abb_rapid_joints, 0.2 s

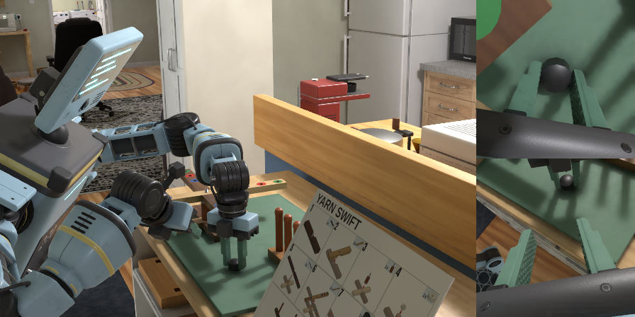R joints 90 65 -34 123 -73 71 -15, 460 -201 176, 26 72 -65, 94 -35 0, 44. L joints 132 1 -101 71 -77 83 130, 546 -42 33, 1 0 -100, 88 -48 1, 31. Torso joints 346. Base. Camera 664 -1414 682, -7 96 -28, 100 6 -3
T_ROB_R: MoveAbsJ [90.0,64.7,-34.1,123.4,-72.9,71.4,-14.7], vmax, fine, tool0;
T_ROB_R: g_MoveTo 43.8;
T_ROB_L: MoveAbsJ [131.5,1.3,-101.2,71.4,-77.3,83.1,130.0], vmax, fine, tool0;
T_ROB_L: g_MoveTo 30.7;
Set_torso [346.1];
Set_base [0.0,0.0,0.0];

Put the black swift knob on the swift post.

T_ROB_R: MoveAbsJ [90.0,64.7,-34.1,123.5,-72.9,71.4,-14.7], vmax, fine, tool0;
T_ROB_L: MoveAbsJ [133.6,2.6,-100.2,74.1,-76.1,84.3,133.4], vmax, fine, tool0;
T_ROB_L: g_MoveTo 0.0;
Set_base [0.0,-0.1,0.0];
